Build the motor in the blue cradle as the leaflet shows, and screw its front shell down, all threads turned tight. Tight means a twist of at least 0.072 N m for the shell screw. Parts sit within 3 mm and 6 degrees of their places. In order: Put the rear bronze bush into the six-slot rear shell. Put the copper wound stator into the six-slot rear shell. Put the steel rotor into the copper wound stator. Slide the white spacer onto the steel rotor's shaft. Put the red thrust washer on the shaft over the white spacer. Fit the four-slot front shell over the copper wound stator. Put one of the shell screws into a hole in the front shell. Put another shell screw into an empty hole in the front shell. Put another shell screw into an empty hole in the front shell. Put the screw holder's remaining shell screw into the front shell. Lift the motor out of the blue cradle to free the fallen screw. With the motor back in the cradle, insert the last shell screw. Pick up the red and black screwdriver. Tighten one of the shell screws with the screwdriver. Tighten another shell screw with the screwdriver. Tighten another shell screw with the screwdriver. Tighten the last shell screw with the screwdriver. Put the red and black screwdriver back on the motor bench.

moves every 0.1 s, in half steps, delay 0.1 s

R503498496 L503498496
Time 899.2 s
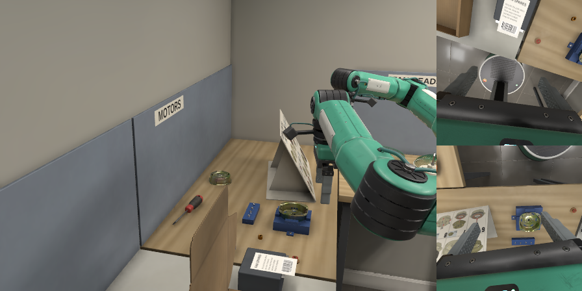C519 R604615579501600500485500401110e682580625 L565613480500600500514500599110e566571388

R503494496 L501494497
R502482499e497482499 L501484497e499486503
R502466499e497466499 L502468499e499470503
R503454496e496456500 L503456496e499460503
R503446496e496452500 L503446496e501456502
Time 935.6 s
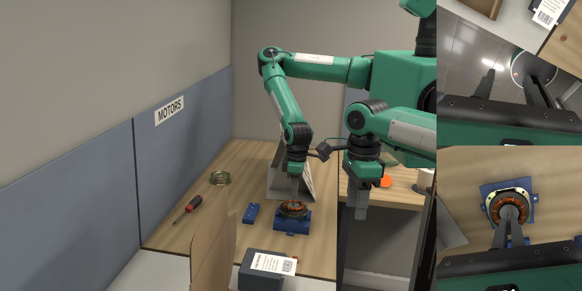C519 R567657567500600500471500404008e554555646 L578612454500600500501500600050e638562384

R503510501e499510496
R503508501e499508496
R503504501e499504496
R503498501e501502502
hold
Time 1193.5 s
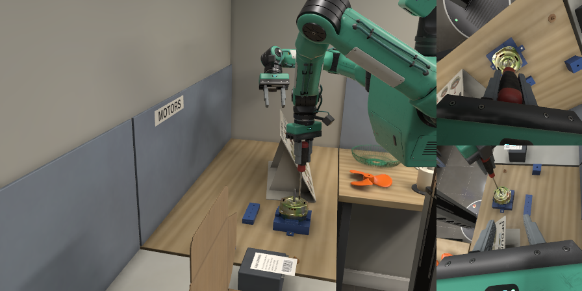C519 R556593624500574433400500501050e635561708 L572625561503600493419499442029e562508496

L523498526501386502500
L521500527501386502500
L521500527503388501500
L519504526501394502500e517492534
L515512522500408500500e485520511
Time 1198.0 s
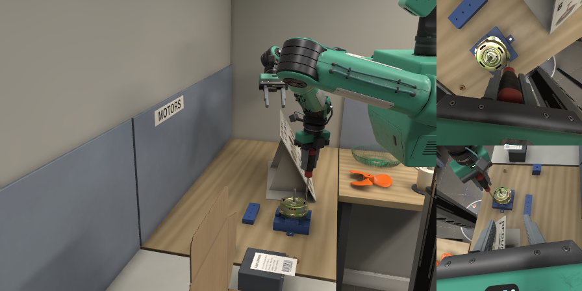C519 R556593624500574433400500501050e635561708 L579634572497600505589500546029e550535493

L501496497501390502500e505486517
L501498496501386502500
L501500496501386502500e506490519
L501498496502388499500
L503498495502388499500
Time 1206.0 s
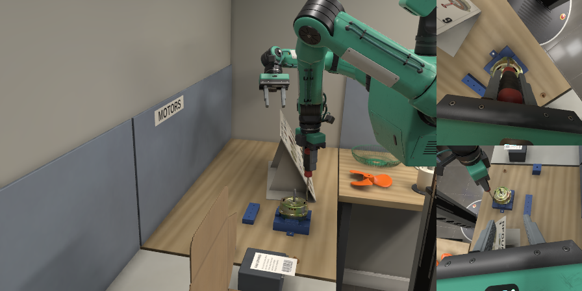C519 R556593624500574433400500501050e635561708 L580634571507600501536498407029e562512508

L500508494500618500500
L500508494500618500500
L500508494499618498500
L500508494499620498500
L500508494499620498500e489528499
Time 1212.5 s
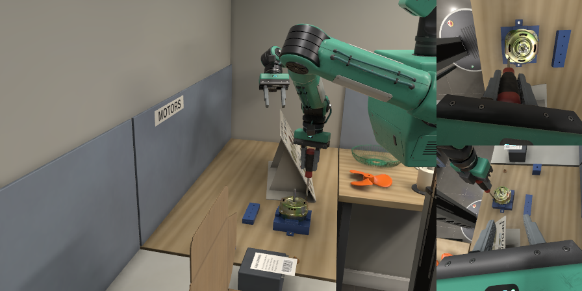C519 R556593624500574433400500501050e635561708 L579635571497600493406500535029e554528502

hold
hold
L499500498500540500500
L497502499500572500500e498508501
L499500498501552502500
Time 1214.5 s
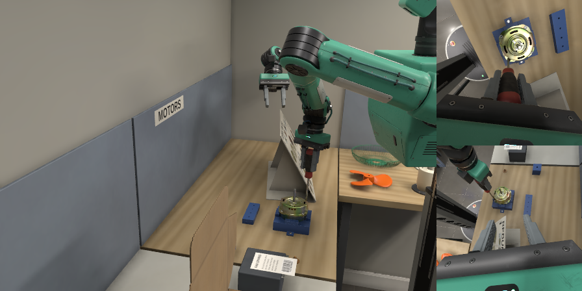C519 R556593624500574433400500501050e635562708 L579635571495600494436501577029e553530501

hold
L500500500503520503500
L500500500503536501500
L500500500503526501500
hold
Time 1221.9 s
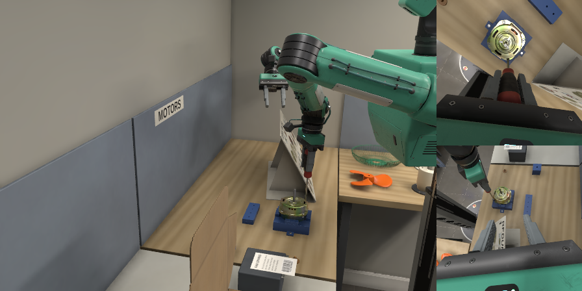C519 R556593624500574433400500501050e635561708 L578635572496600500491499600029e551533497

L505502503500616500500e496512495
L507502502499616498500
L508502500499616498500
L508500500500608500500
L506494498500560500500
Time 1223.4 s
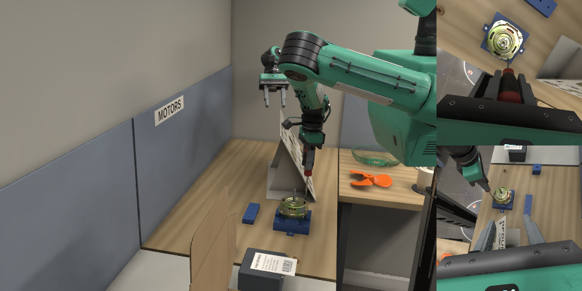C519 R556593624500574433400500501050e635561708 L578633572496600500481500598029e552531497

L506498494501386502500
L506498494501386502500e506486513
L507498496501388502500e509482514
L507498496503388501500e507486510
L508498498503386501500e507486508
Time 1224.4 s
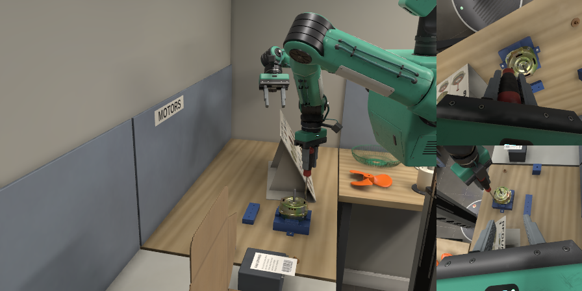C519 R556593624500574433400500501050e635561708 L580633571502600495428498431029e556521503

L505498503501388502500e518470517
L503498503501388502500
L503498503500394500500e515478514
L503504501500436500500e498504501
L501512497e486522496
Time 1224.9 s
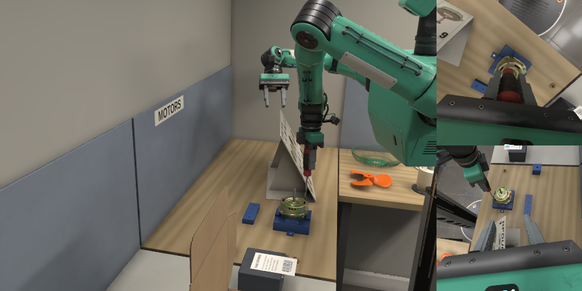C519 R556593624500574433400500501050e635561708 L580633572505600498524497403029e561514508

Le488520495
hold
hold
hold
L503502495500550500500
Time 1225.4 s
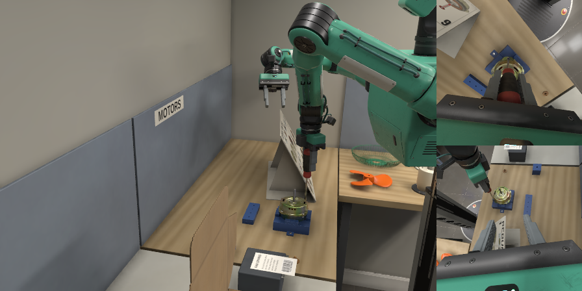C519 R556593624500574433400500501050e635561708 L580635572505600499533498405029e559517507

L501502491500600500500
L499502490499616498500
L500502492499618498500
L498502492498618501500e488526495
L498502494498618501500
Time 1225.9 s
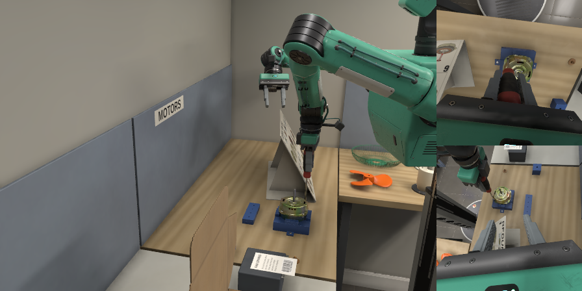C519 R556593624500574433400500501050e635561708 L580635571504600496454498411029e555524503

L496502495498618501500
L496502495498620501500
L494502495499618498500e491520492
L495502497499618498500
L496500499500618500500
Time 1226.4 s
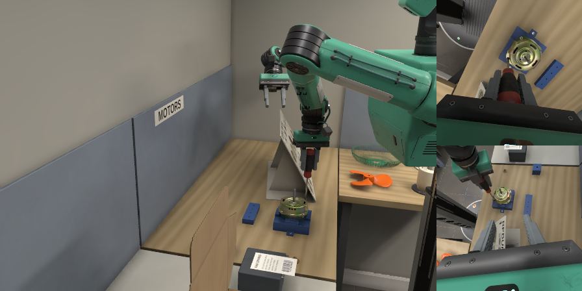C519 R556593624500574433400500501050e635561708 L579635571499600495401499512029e552529500

L496500501500620500500
L497500503498620501500e494512495
L499500503500618500500
L499500503500618500500
L501500504500618500500e496512493
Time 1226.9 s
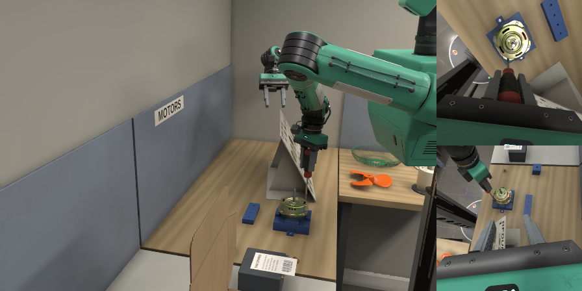C519 R556593624500574433400500501050e635561708 L578635571496600498457500590029e551532498

L503500503500618500500
L503500503500616500500
L505500503499616498500e496514493
L507500502499618498500
L508500500500618500500
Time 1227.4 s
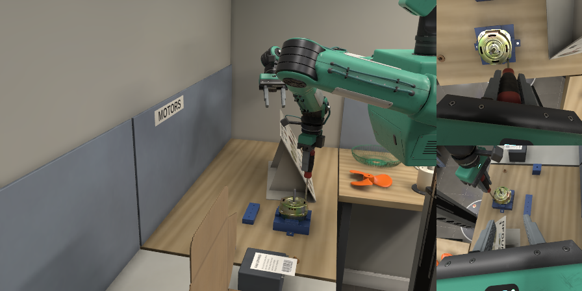C519 R556593624500574433400500501050e635561708 L578635573498600503562499579029e550535495

L508500500500608500500
L506494498499560498500
L501486497499504498500e502494499
L499488498500446500500e505480503
L499494496501404502500
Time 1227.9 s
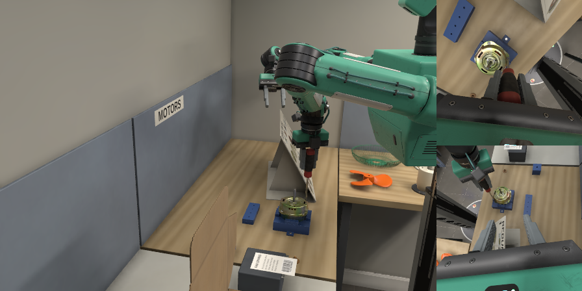C519 R556593624500574433400500501050e636561708 L578633573501600503596499528029e550536494

L499496496501390502500
L499498496501388502500
L498498494501388502500e504488511
L500498492503386501500
L501498491503386501500e505488509
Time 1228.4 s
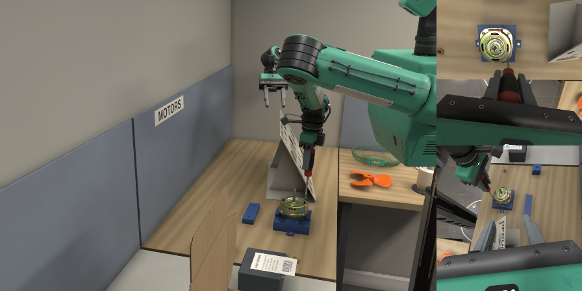C519 R556593624500574433400500501050e635561708 L578633573496600501535500594029e551533496

L504498492500386500500e506486513
L505498494500386500500
L505498494501386502500e506486513
L504498492501388502500
L505498494501388502500
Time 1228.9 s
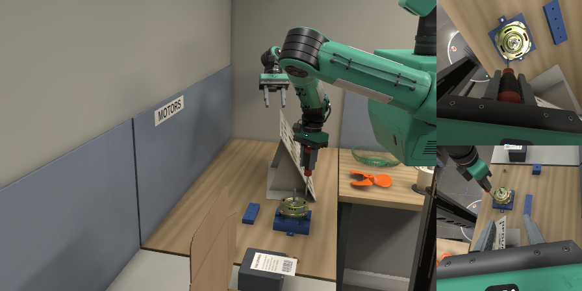C519 R556593624500574433400500501050e636561708 L578633571496600496426500567029e553528499

L507498496503386501500e508486512
L507498496503386501500e510480512
L508498498501386502500e510482512
L508498500500386500500e511482513
L506498500501388502500e510482512
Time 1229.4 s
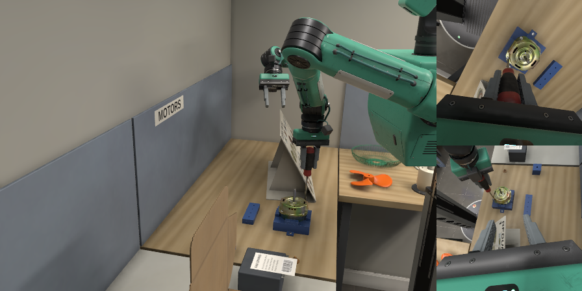C519 R556593624500574433400500501050e635561708 L579633571500600494406498467029e555523503

L506496500501388502500
L507498502501386502500
L505498503500386500500e516472518
L503498503500388500500
L503498503501396502500
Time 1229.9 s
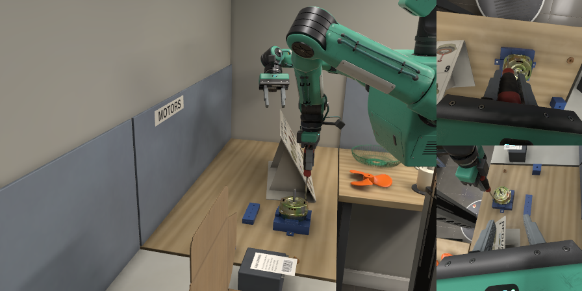C519 R556593624500574433400500501050e635561708 L580633571504600496474498404029e558518505

L503506501501436502500e508492512
L503510497
L501508496e491518497
hold
hold
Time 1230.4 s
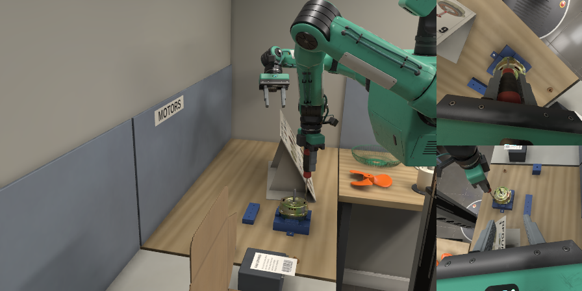C519 R556593624500574433400500501050e635561708 L580635572505600499523498403029e560515508

L503500497
L503500497500506500500
L503500495500536500500
L502500493500568500500
L502500493500584500500
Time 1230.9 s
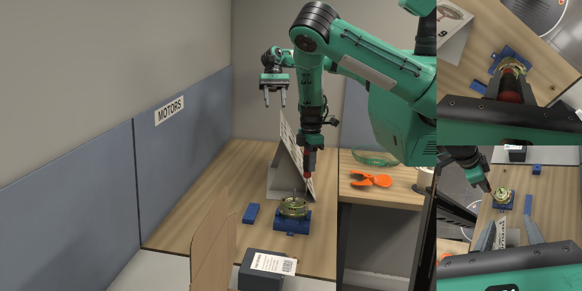C519 R556593624500574433400500501050e635561708 L580635572505600498511498401029e559517507

L500500494499586498500
L500500494499586498500
L500500494500586500500
L500500494500588500500
L498500494498588501500e490520495
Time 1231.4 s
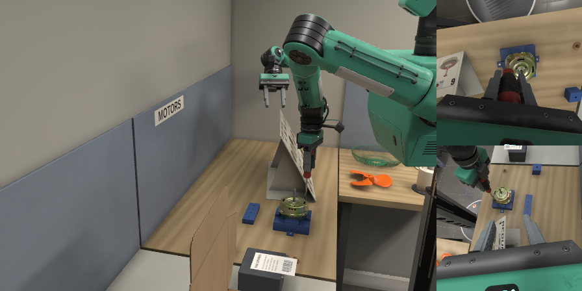C519 R556593624500574433400500501050e635561708 L580635571503600496437499423029e555523503

L499500496498586501500
L497500497497584499500e493514498
L497500497499584498500
L497502497500586500500
L499502498500586500500
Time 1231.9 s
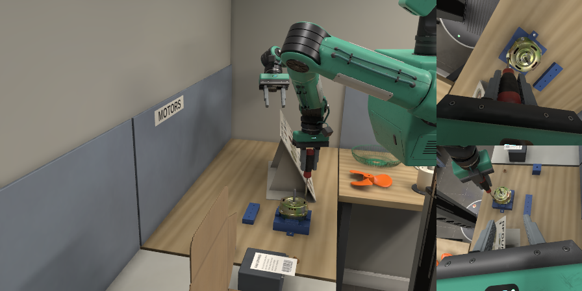C519 R556593624500574433400500501050e635561708 L579635571500600495400499493029e553528501

L497502499500586500500e497510499
L498502501500586500500
L498502501500584500500
L501502502500586500500
L501502502500586500500
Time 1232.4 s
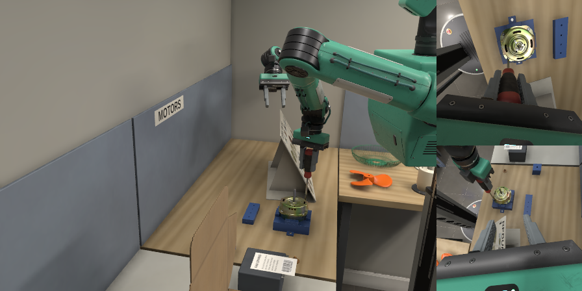C519 R556593624500574433400500501050e635561708 L578635571497600497427500568029e552530499

L501502502500586500500e497510497
L501502502500586500500
L503502501500586500500
L503502503500586500500
L503502503500586500500e497508499
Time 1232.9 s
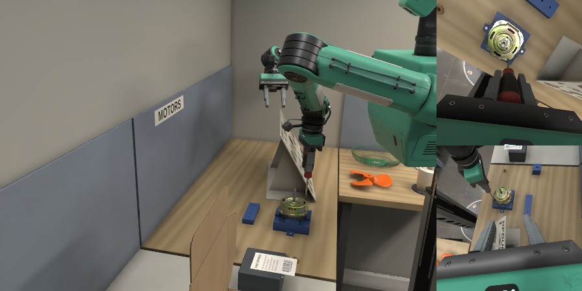C519 R556593624500574433400500501050e635561708 L578635572496600500499500600029e551533497

L504502501499586498500
L504502501499584498500
L506502500500586500500
L506502500500586500500e497510499
L506502500499586498500
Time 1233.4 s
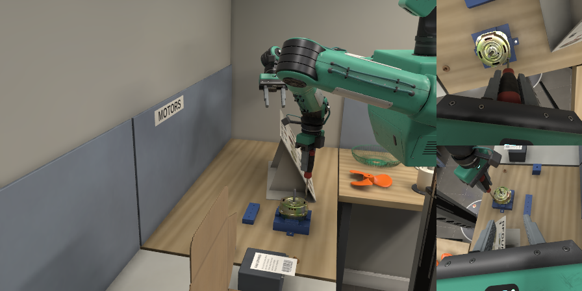C519 R556593624500574433400500501050e635561708 L578635573498600503578500563029e550536495

L506502500499586498500
L508500498500578500500
L506494498
L504488499500496500500
L501488497500446500500e504484505
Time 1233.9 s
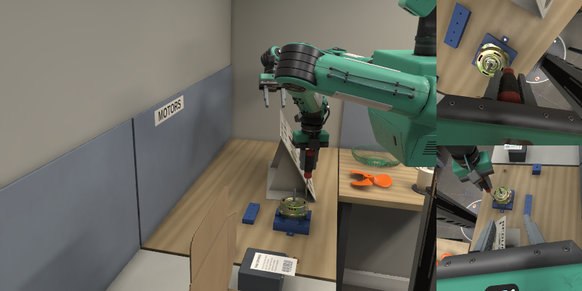C519 R556593624500574433400500501050e635561708 L579635573501600504600499509029e549538494

L499494496500406500500e505482509
L497498497500390500500
L499498496503386501500
L498498494501386502500e506484511
L500498492501388502500
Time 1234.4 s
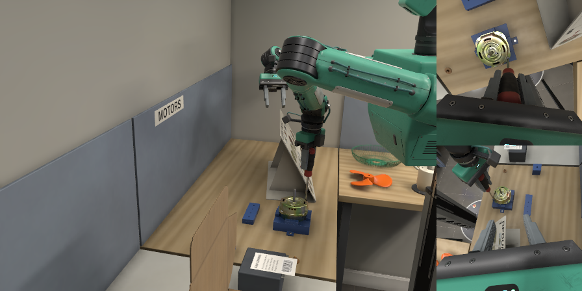C519 R556593624500574433400500501050e636561708 L578634573498600503561499579029e550534495

L500498494501388502500
L502498493503386501500e506490511
L504498492503386501500
L504498492500386500500e509484516
L504498492500386500500
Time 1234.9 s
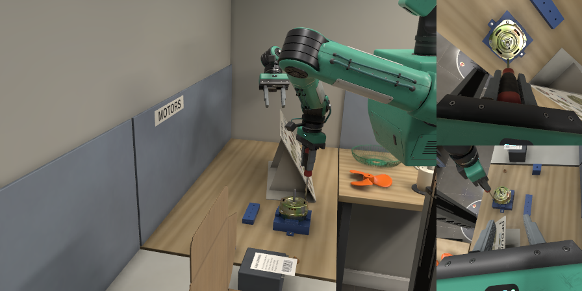C519 R556593624500574433400500501050e636561708 L578634571496600499460499592029e552530498

L506498494501386502500
L507498496501388502500
L507498496501388502500e508486512
L508498498503386501500e510482512
L506498498501386502500e510480512
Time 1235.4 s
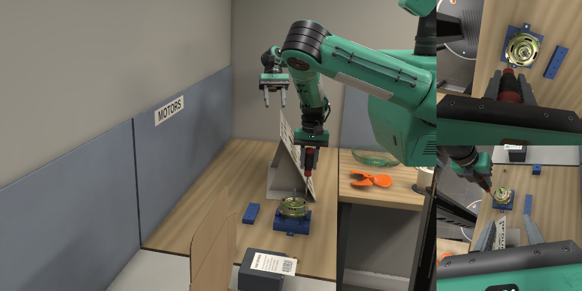C519 R556593624500574433400500501050e635561708 L579634570499600495400499509029e554525502

L506498500501386502500
L507498502501386502500
L506498500501388502500
L506498500502388499500e517472515
L505496503503386501500
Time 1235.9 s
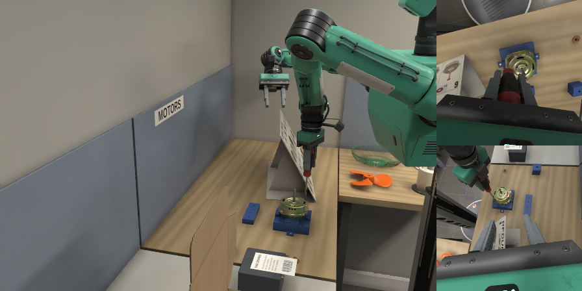C519 R556593624500574433400500501050e635561708 L580634571503600496454498411029e559517506

L503498503501396502500
L503506501500438500500e506496513
L502510499e489518499
L501508497500498500500e489520497
hold
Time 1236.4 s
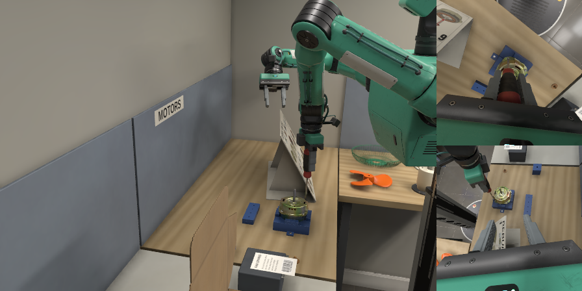C519 R556593624500574433400500501050e635561708 L580635572504600498513498401029e561515509

hold
hold
L503502495500536500500
L502502493500574500500
L500502492499586498500
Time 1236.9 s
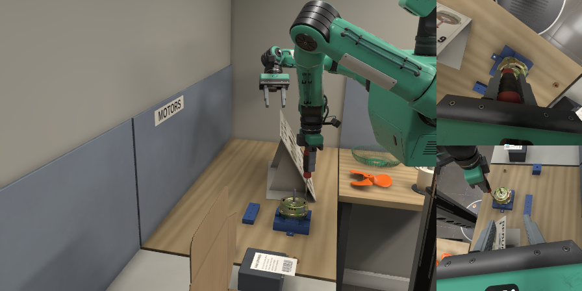C519 R556593624500574433400500501050e635561708 L581635572504600498503498400029e560516508

L500502492499586498500
L500502494500588500500
L500502494500590500500
L498502494500588500500
L498502494500588500500e492516496
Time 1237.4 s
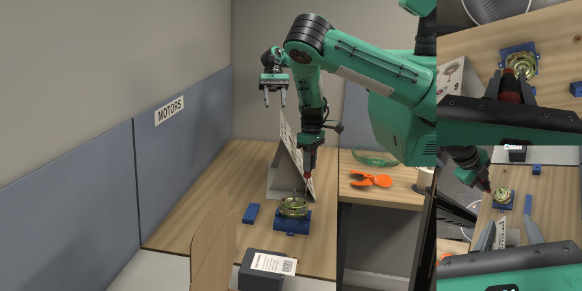C519 R556593624500574433400500501050e635561708 L580635571502600495429498429029e556523504

L497502497500588500500
L497502497500588500500
L497502497500588500500
L497502499500588500500
L497502499500588500500
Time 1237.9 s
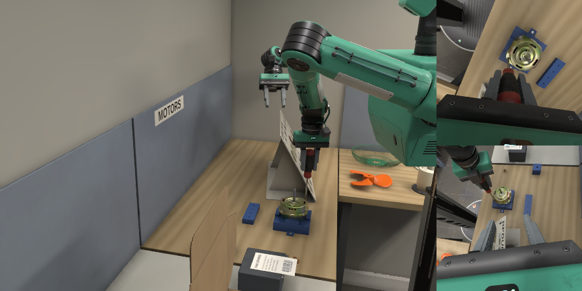C519 R556593624500574433400500501050e635561708 L579635570499600495400499503029e554527501

L498502501500588500500e494512495
L498502501500588500500
L498502501500588500500
L499502503500588500500e496510495
L499502503500586500500
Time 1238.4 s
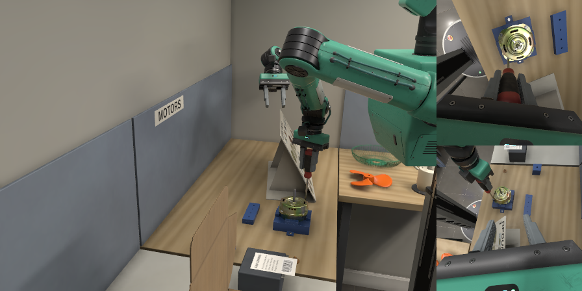C519 R556593624500574433400500501050e635561708 L578635571496600497434500575029e552530500

L501502502502588499500
L501502502502588499500
L503502501502588499500
L503502503500588500500e497508497
L503502503500588500500
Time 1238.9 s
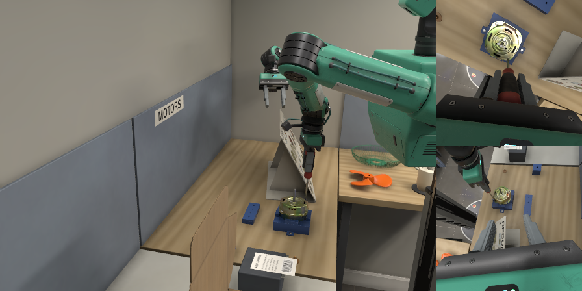C519 R556593624500574433400500501050e635561708 L578635572496600500508500600029e551533497

L505502503499588498500
L504502501501588497500
L506502500501588497500e496512493
L506500500502588499500
L508500500500588500500
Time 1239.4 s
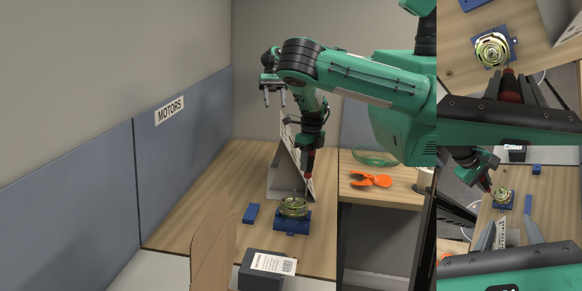C519 R556593624500574433400500501050e635561708 L578635573499600503578499562029e550535496

L508500500499588498500
L506500498499580498500
L505494496
L503488497502496499500
L501488497500444500500e503486503
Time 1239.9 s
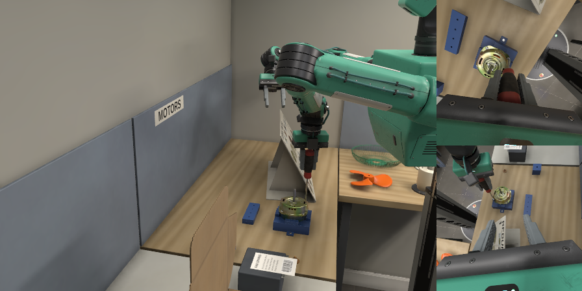C519 R556593624500574433400500501050e636561708 L579635573501600503600499499029e549538494

L499494498500406500500e506482511
L497496497501390502500
L497498497501386502500
L498498494500386500500e506486511
L498498492503388501500
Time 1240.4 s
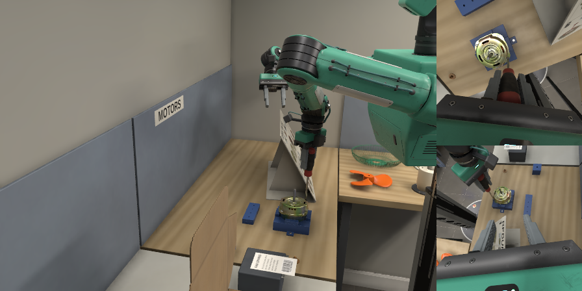C519 R556593624500574433400500501050e636561708 L578634573498600503569500572029e550533496

L500498492501388502500
L502498493500386500500e507486515
L502498493501386502500
L504498492501386502500
L506498492503386501500e508488512
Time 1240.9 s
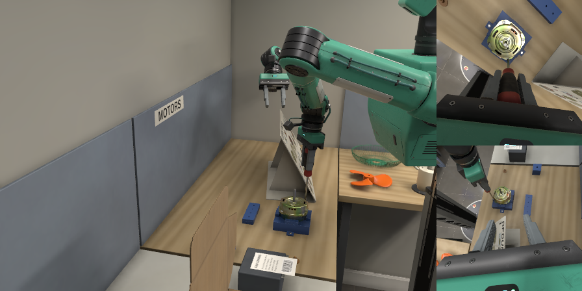C519 R556593624500574433400500501050e635561708 L578634572496600499470500595029e552529499

L505498494503386501500e508484512
L507498496501388502500
L507498496500388500500
L507498496500386500500e510484512
L506498498501386502500e513478515
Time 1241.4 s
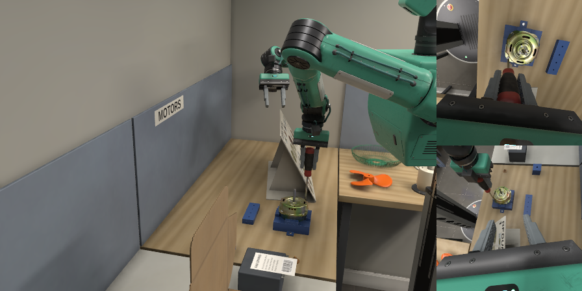C519 R556593624500574433400500501050e635561708 L579634571499600495400499509029e555524502

L506496500501386502500
L508496500501386502500
L508498500501386502500e516474516
L507500502501388502500e519470519
L505498503501388502500
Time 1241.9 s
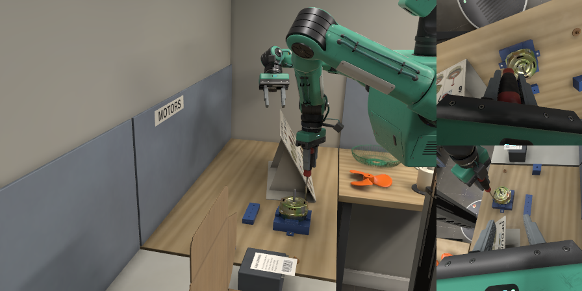C519 R556593624500574433400500501050e635561708 L580634571503600496446498416029e559517507

L503498503501396502500e504492505
L503504501502436499500
L501512497
L501510496e494514502
Le496510501
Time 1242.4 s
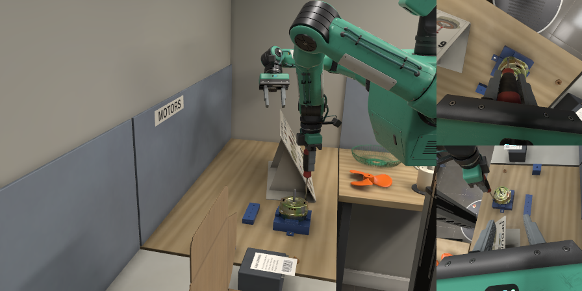C519 R556593624500574433400500501050e635561708 L580635572505600498503498400029e560516508

hold
hold
L503500495498538501500
L502500493498574501500
L500500494500586500500
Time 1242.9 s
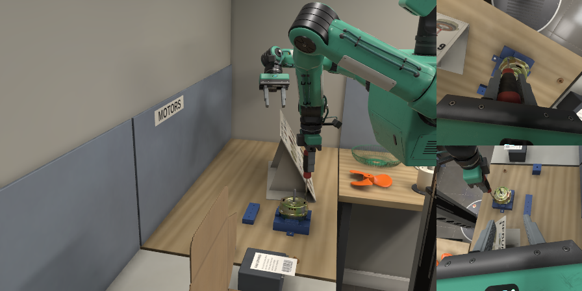C519 R556593624500574433400500501050e635561708 L580635572504600497492498400029e559517507

L500500494500582500500
L501498497500490500500
hold
L504498499
hold
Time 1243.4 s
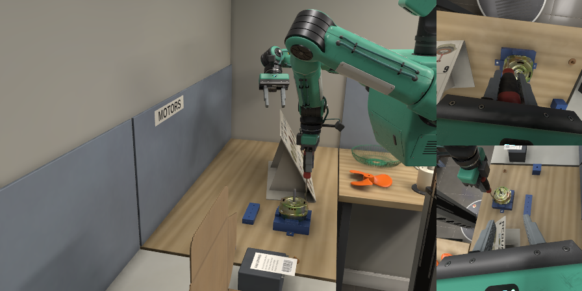C519 R556593624500574433400500501050e635561708 L580635571504600497465498406029e557520505

hold
L500500494499538498500
L498502492499570498500
L498502494499552498500
L501502496500520500500e499504504
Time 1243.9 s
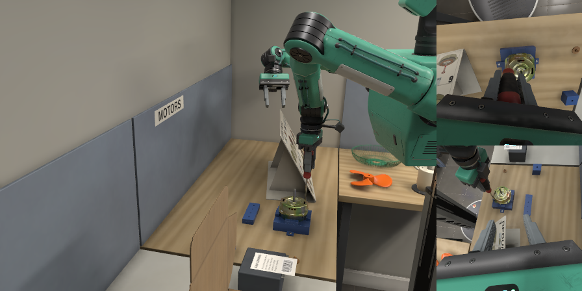C519 R556593624500574433400500501050e635561708 L580635571504600496443499418029e556522504

hold
hold
L501500497498494501500
L501498497498486501500
L501490497501488502500
